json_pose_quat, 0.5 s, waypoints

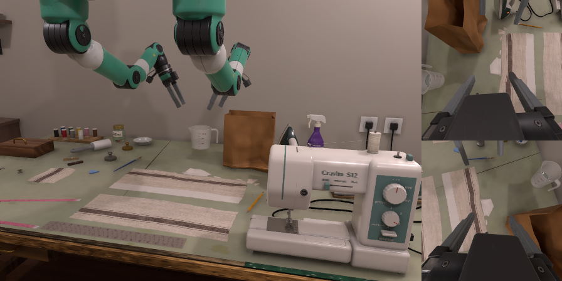R 512 -69 311, 10 44 -89, 97 -22 0, 80. L 514 93 311, 9 -44 -89, -98 -19 0, 80. Base. Camera -774 -508 530, 91 32 -26, 34 -94 1
{"right": {"position": [0.512, -0.069, 0.311], "rotation": [0.144, -0.761, -0.606, -0.182], "gripper": 0.080}, "left": {"position": [0.514, 0.093, 0.311], "rotation": [0.148, 0.750, -0.619, 0.180], "gripper": 0.080}, "base": [0.000, 0.000, 0.000]}

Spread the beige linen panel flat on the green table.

{"right": {"rotation": [0.144, -0.761, -0.606, -0.183]}, "left": {"rotation": [0.147, 0.750, -0.619, 0.180]}, "base": [-0.010, -0.006, 0.029]}
